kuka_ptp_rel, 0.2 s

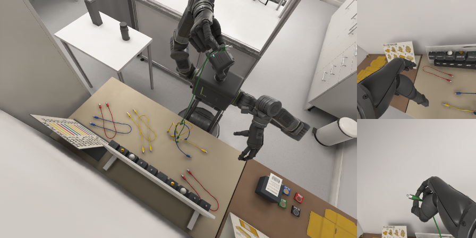R joints 162 4 -58 29 -96 68 -113, 441 13 795, 40 85 -33, 86 -23 46, 2, tips 17 34 106, 18 56 109, 6 45 63, -10 43 56, -22 42 51. L joints 148 50 -83 100 -88 110 -93, 448 249 388, 16 -23 -96, -82 -57 0, 96, tips 15 12 123, 21 -106 124, 4 -106 125, -13 -107 122, -28 -104 102. Torso joints 174. Base. Camera 820 72 1105, -42 -16 -89, -51 85 9

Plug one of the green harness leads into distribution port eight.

R: GRIP(0.0)
